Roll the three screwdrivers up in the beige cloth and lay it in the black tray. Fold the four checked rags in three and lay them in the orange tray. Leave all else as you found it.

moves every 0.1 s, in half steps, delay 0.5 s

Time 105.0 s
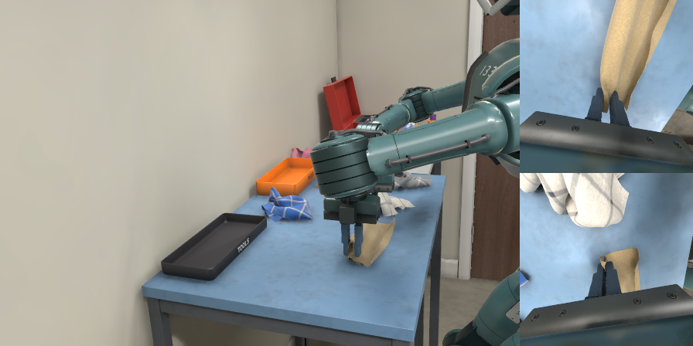C516 R561619545500600500592500461004e607559604 L542620497500600500592500460013e527549426

R455466495504500512500 L455466495504502512500
R448468493504500512500 L448466493504500512500
R445468493504500512500 L445468493504500512500
R448472493506500513500 L450472492504500512500
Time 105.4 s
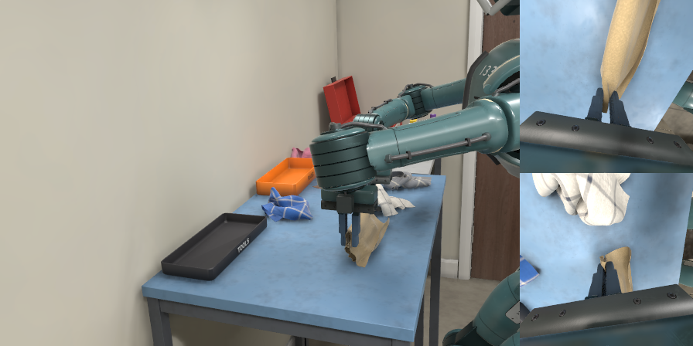C516 R559614546499600500592501461004e606556604 L541614498499600500592501461013e527546425

R461478493504500512500 L461478493504500512500
R479488496503500507500 L479486496
R493496501
hold
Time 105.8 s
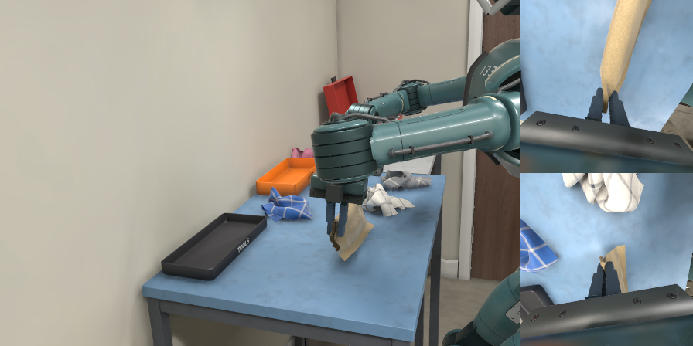C516 R551607545491600504592509461004e602553602 L532607497492600503591509461013e527542422

hold
hold
hold
hold
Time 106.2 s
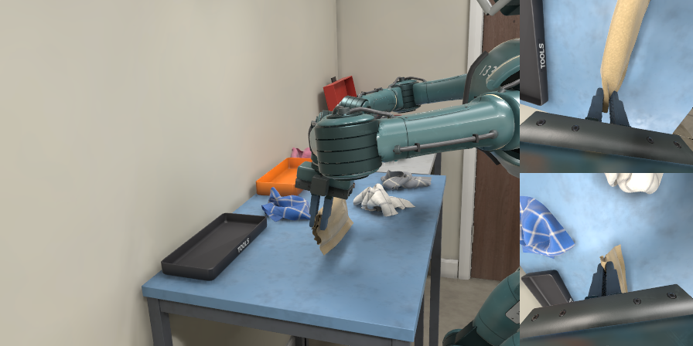C516 R542602544484598507591517461004e597551599 L524603496484599506591517461012e527540418

hold
hold
hold
hold
hold
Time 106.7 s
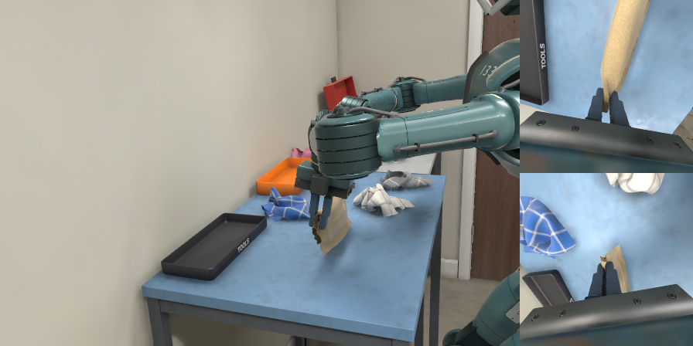C516 R542602544484598507590518461004e597551599 L524603496484599506591517461012e527540418

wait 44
R475494497502500506500 L473494499502500506500e501488492
R448486496503500510500e476488481 L448486496506500511500
R431478494504500512500e469480474 L431480494507500512500
R421476495506500513500 L422476493506500513500
R417478496506500513500 L417476496504500512500
R414476495506500513500 L413476498504500512500
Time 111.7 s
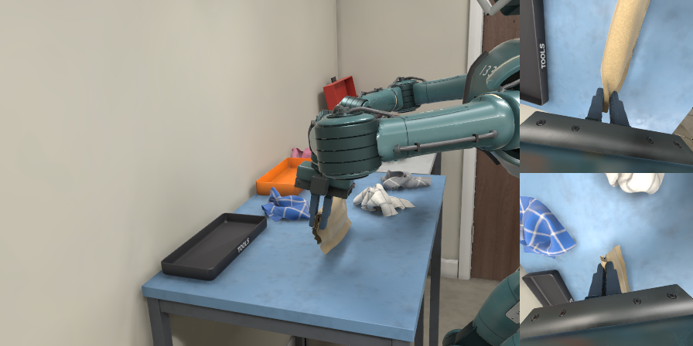C516 R542602544484598507590518461004e597551599 L523603496484598506590517461012e527540418

R413480498506500513500 L412480499506500513500
R413484501506500513500 L413486501506500513500
R414490508505500516500 L415492507507502515500
R413496514505500516500 L416496514507502515500
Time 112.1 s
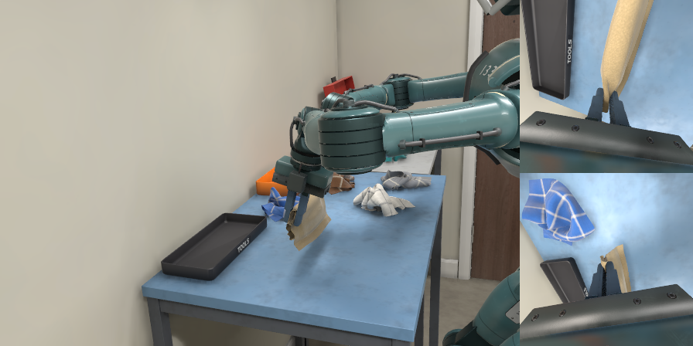C516 R529598543477597510589526462003e591548594 L510599495476597510589526462012e528537415

R409500518507500518500 L410498519508500516500
R403500520507500518500e474494452 L406498520507498518500e492504532
R402502523508500519500 L406500520507500518500e493506536
R405502523508500519500 L407502522507500518500e493506542
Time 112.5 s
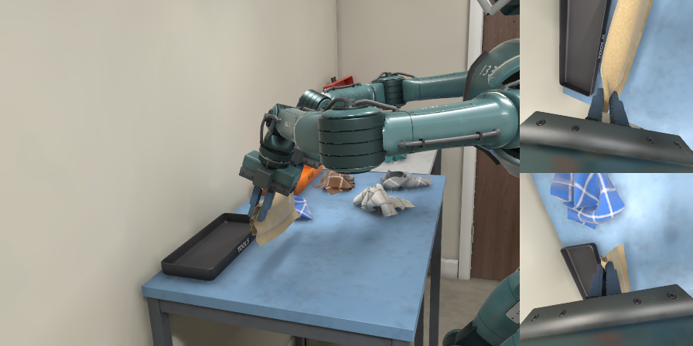C516 R508594543467593514586536463003e584546585 L489595495467593514586536463012e528537415

R418504520508500519500 L421504520508500516500e495514538
R433504519507500518500 L433504519508500516500e497512531
R455508514507500515500 L455508514506500513500e499512521
R474516509505500509500 L474514509503500510500
